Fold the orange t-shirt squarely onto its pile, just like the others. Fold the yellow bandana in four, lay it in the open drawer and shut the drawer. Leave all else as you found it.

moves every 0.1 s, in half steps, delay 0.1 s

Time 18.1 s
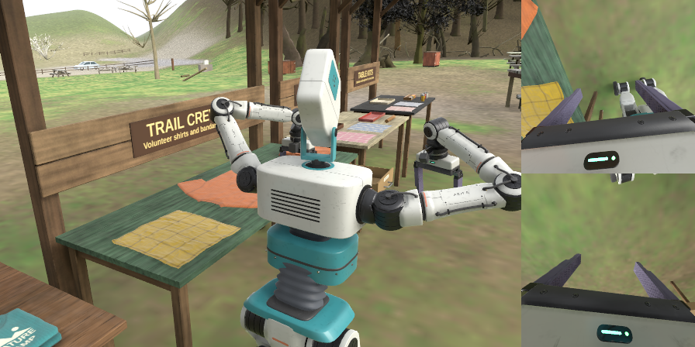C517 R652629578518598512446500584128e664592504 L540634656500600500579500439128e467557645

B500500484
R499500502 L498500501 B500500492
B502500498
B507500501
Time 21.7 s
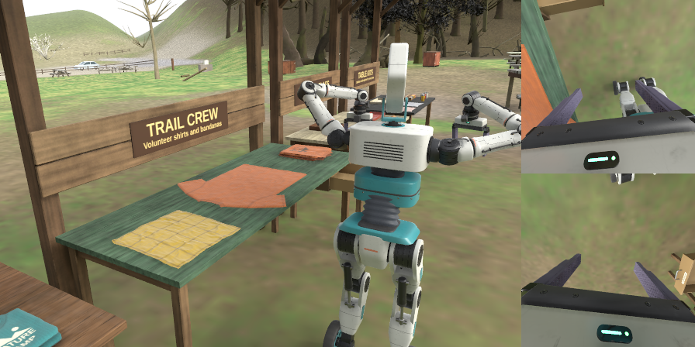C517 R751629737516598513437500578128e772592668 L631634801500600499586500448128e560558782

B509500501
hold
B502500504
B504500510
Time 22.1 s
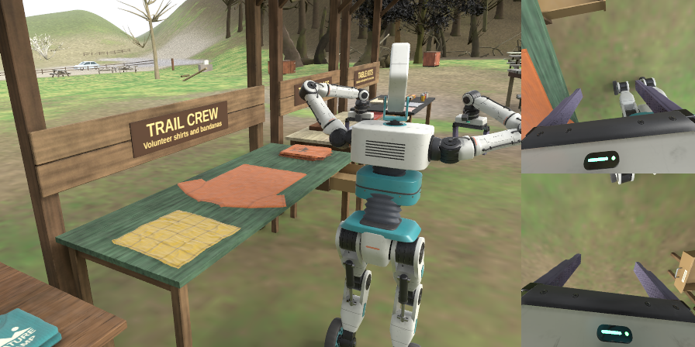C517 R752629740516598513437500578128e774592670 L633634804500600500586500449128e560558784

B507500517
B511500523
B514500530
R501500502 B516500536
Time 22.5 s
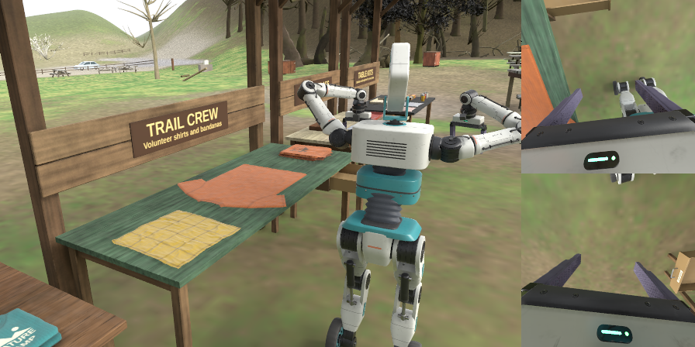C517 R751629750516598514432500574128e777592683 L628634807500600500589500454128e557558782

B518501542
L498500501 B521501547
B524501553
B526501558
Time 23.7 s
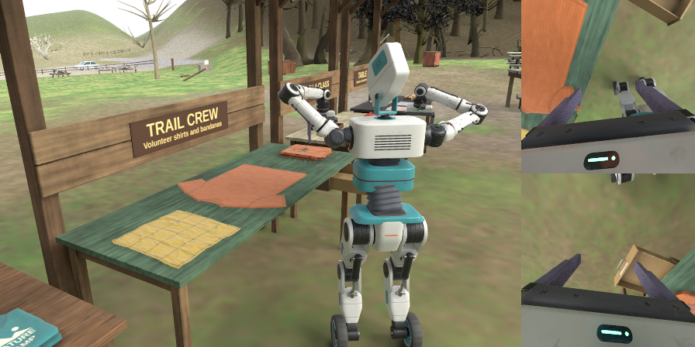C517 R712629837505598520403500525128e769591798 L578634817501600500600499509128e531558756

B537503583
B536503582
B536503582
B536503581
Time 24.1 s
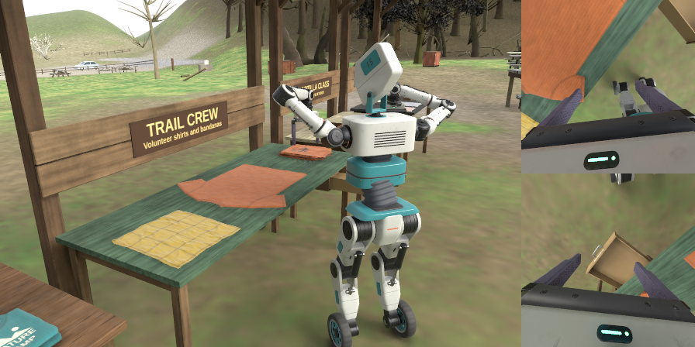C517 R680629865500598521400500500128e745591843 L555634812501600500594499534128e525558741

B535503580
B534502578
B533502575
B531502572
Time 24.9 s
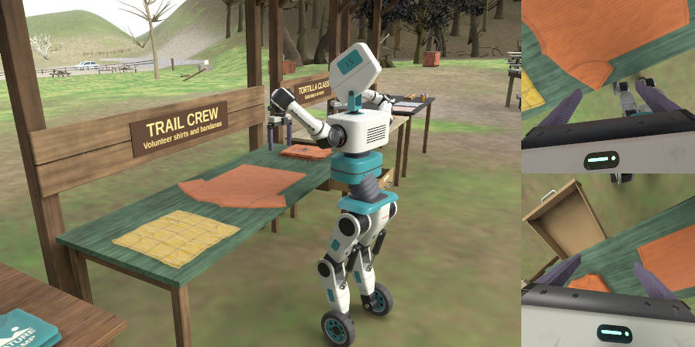C517 R609629893491598519410500455128e679591900 L521634790500600500569499572128e525558713

B522501551
R502500499 B520501545
L501500502 B517500539
B515500534
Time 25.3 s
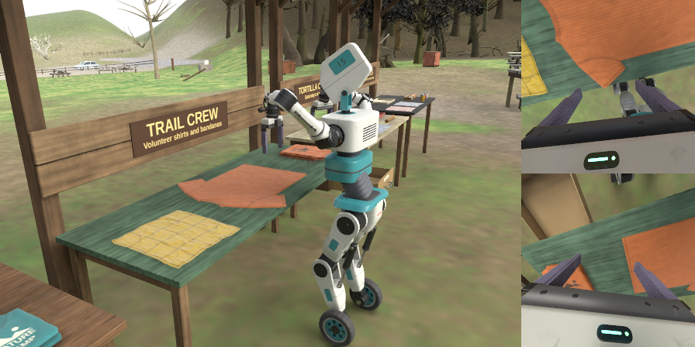C517 R584629894488598517418500442128e653592912 L512634779500600500557499582128e528558705

B512500528
R502500499 B509500521
B506500514
R504498501 L501500502 B504500507
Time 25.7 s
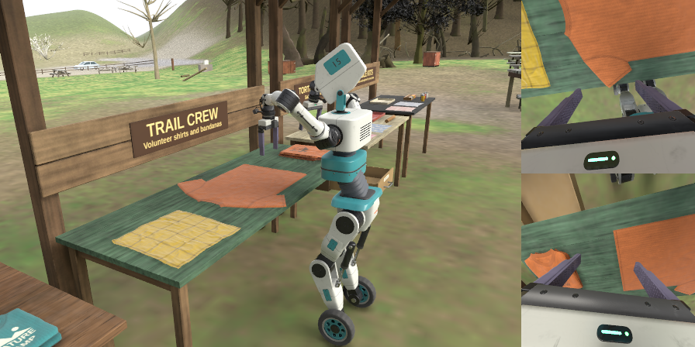C517 R571629894487598516423500436128e641592916 L508634773500600500551499586128e530558701

L501500502
hold
R500500500
hold
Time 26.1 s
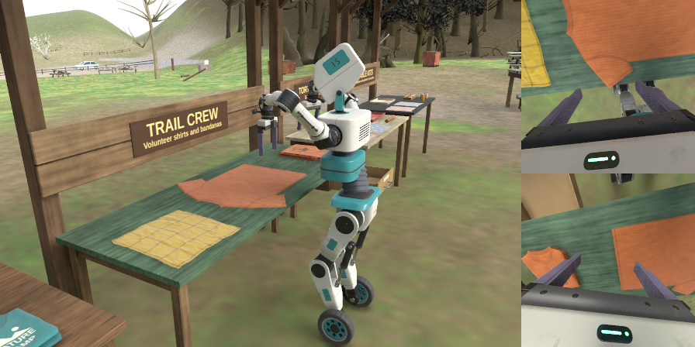C517 R570629894486598516424500436128e640592916 L508634773500600500550500587128e530558702

hold
hold
L499500498
L495500491500496500500
L491500482501494502500
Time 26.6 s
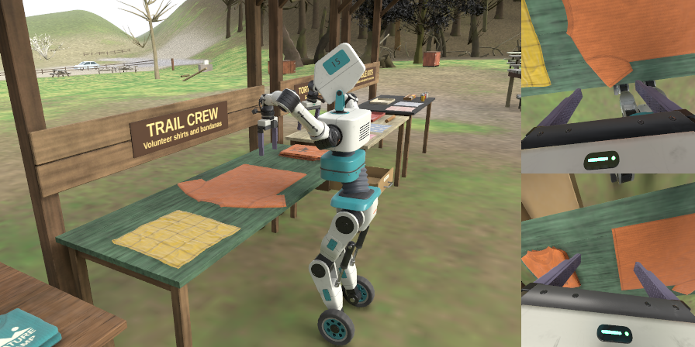C517 R570629894486598516424500436128e640592916 L508634772500600500549500587128e530558701

L486502473501490502500
L481504464501486502500e515506473
L479504454501484504500e522508467
L481508447501482504500e522516459
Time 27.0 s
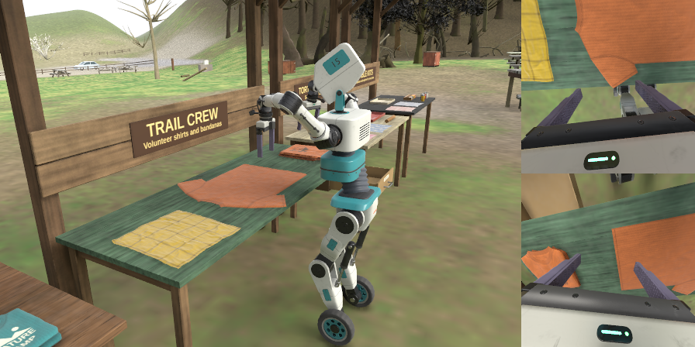C517 R570629894486598516424500436128e640592916 L504635764498600501540500592128e533560694

L482512443501480502500e521524455
L483518440502478501500e522530452
L489524439502478499500e523536450
L493530440503478497500e522544452
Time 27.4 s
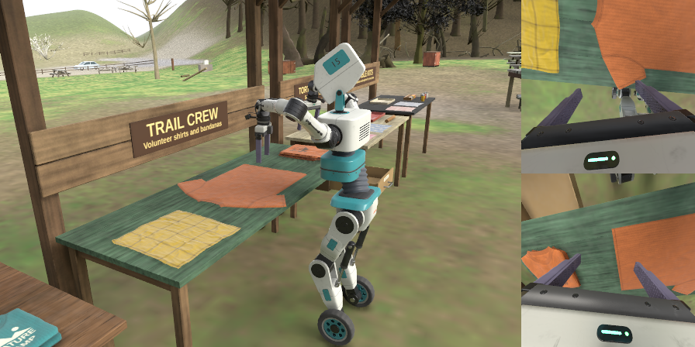C517 R570629894486598516424500436128e640592916 L501639751497600503525498597128e538567683

L499538446503480497500e518552453
L505544457505482495500e514558454
L512550468506486492500e510562462
L517556479506488492500e505568467
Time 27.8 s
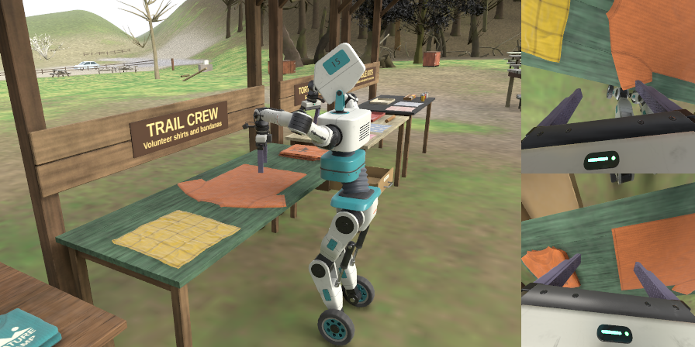C517 R570629894486598516424500436128e640592916 L502649741501600508511492599128e541581673

L521558492504492493500e495572476
L525560508504498491500e487574483
L528560519506502490500e481576493
L531556531504506493500e475574501
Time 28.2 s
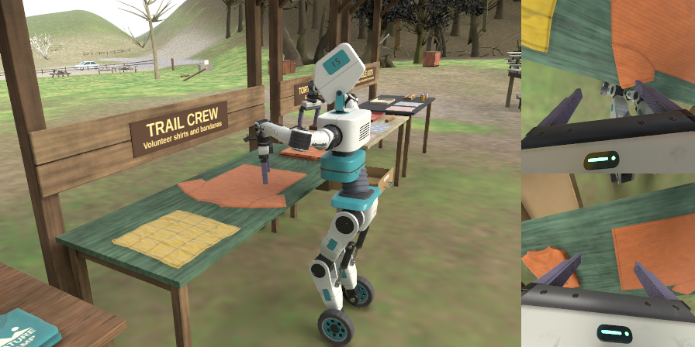C517 R570629894486598516424500436128e640592916 L507662743508599513508487599128e539597669

L532550541503510495500e466568512
L531546545503512495500e462564521
Re500502500 L532540547501516496500e459556526
L531534550500518500500e456548535
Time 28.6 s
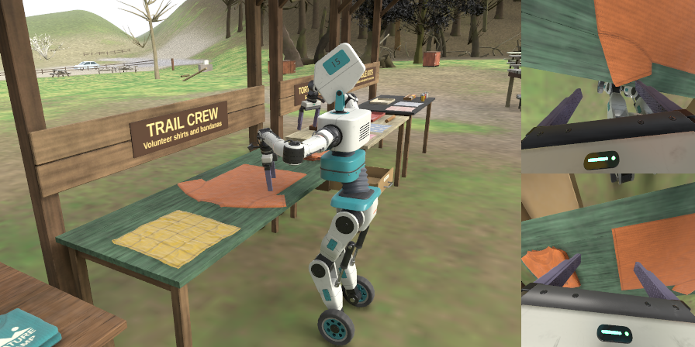C517 R570629894486598516424500436128e640592916 L514672752513598513516485598128e532611673

L529528552497522503500e449538541
L527524544495522504500e453524540
L523518537496520507500e461514538
L520514534496520507500e463508537
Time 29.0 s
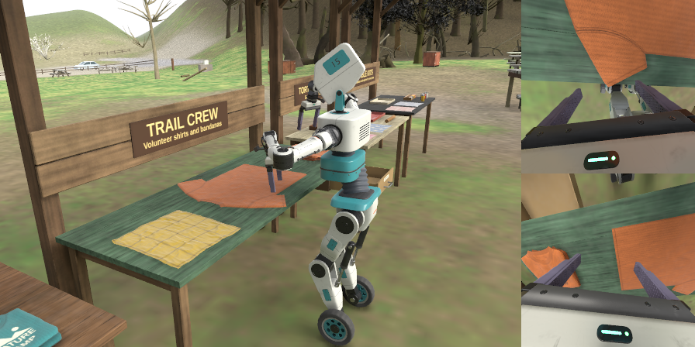C517 R570629894486598516424500436128e640592916 L520677762511599508532489594128e521618682

L516512529496518507500e466504541
L512510521494516508500e470500533
L509506516494514508500e474496532
L506504515496514509500e479496529
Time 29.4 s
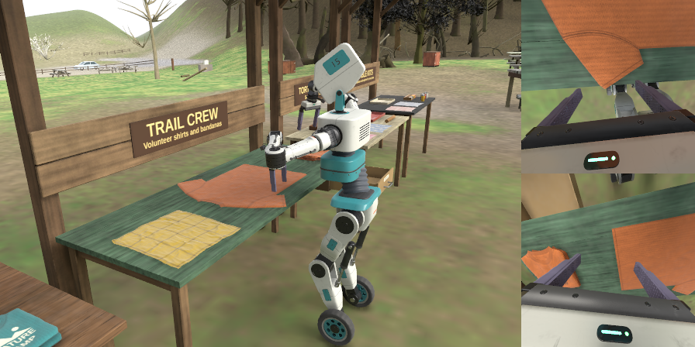C517 R570629894486598516424500436128e640592916 L522680767505600503545495589128e514618691

L505504511496512507500e482494524
L504502505497508505500e488492518
L501502504499504504500
L501502502499502502500
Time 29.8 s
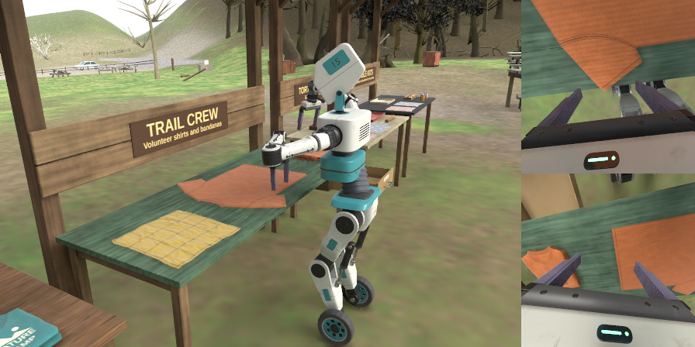C517 R570629894486598516424500436128e640592916 L523680769500600501551499586128e511617695

hold
hold
R499520496499498498491 L500504500500500500491
R496542495497494497483 L500510500500500500483
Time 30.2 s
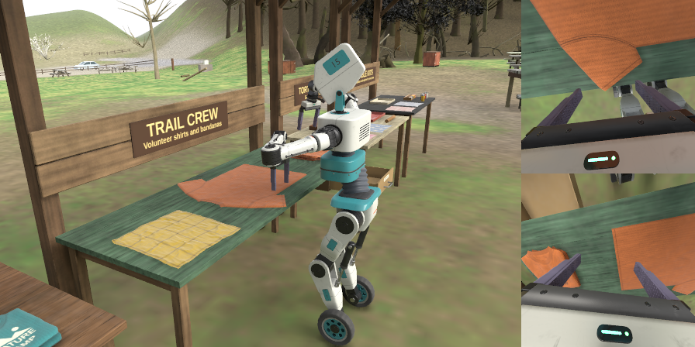C517 R570631893487598516424500435128e640593916 L523681769500600500551500586128e511617695

R494556493497492497500 L502516501
R493564491497492497475 L502518499500500500475
R493570490497490497500 L502520499
R493576490495490495490e503518503 L502522499502500499485
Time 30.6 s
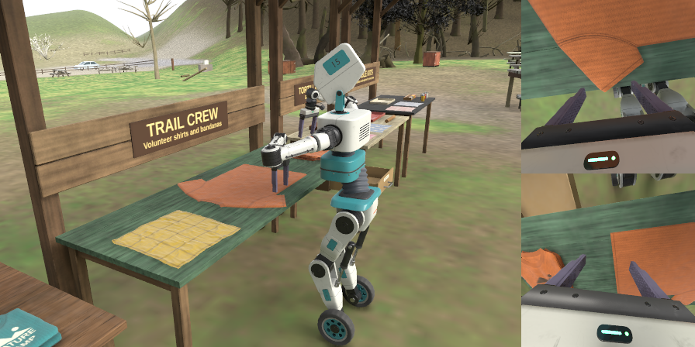C517 R568645892489599513429501430103e640598917 L524685769500600500551500586103e511618695

R491582490495490495500 L500524500
R490584488495488495491 L499524498500500500492
R490586486495488495500 L500524500
R492588488496488495492 L502526499500500500491
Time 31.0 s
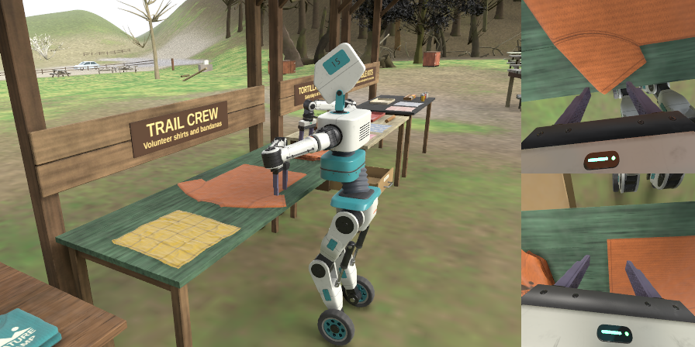C517 R566664889492599507435501424086e638603918 L524690769500600500551500586086e512620695

R492586488496488495500 L502526499
R490584488495488495491 L500524500500500500492
R491582490495490495500 L500522500
R493578490495490495492e479518500 L502522499500500500491
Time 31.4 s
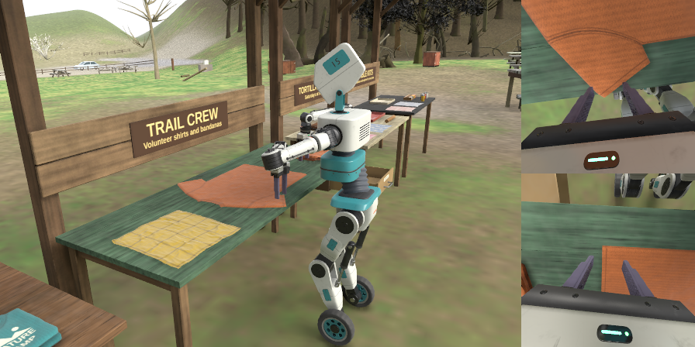C517 R564683886496600503442501419069e634610918 L524695769500600500551500586069e512622695

R495572489497490497500 L502520499
R493564491497492497492 L502518499500500500492
R494556493497492497500 L500516500
R495546495498494499500 L500514500
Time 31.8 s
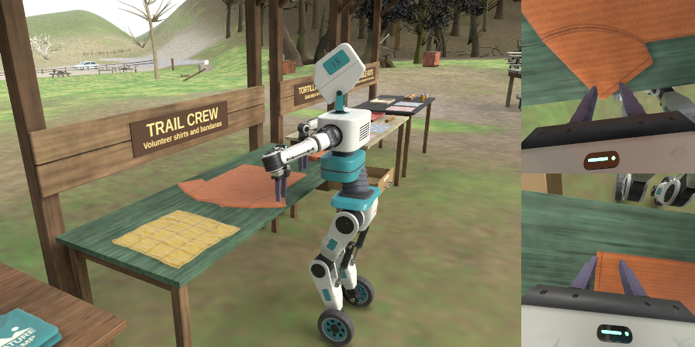C517 R563697884500600500448500415053e629614918 L524700769500600500551500586052e512624695

R497524497
R499506498500498500500
hold
hold
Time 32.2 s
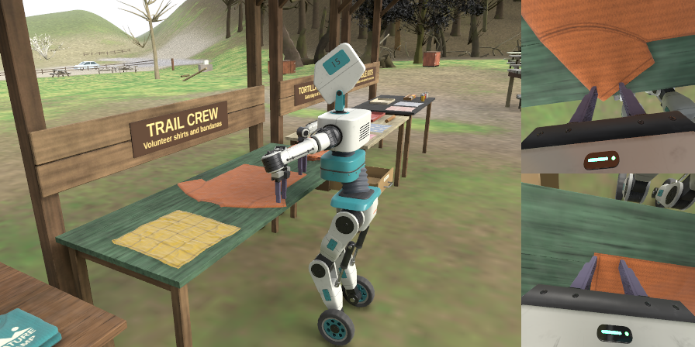C517 R563701884500600500449500414053e628615918 L524701769500600500551500586052e512625695

R500500500
R500506500 L499504498
R499510498 L497508497
R499512498 L497508497
R500512500 L499504498
R500508500
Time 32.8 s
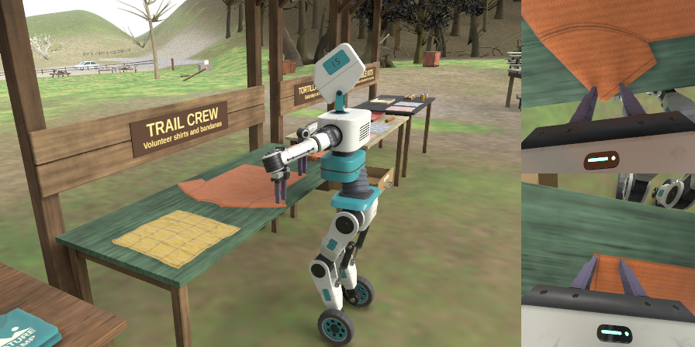C517 R563703884500600500449500414053e627617917 L524702768500600500551500586052e513625694

R500506500 L502502499
R500506500
R500506500 L500502500
R500504500
